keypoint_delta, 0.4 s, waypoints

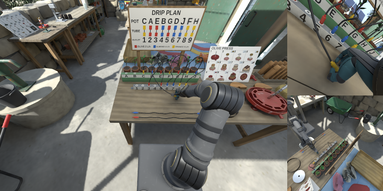R 263 646 526, -7 100 1, 16 0 99, 12, tips 14 22 91, 14 56 91, 6 37 62. Base. Head 1 50. Camera 1491, 0 77 64, 100 0 0

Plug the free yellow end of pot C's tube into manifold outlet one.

R500501500501500507499500493t501505500i501495500m500500500 B500500500
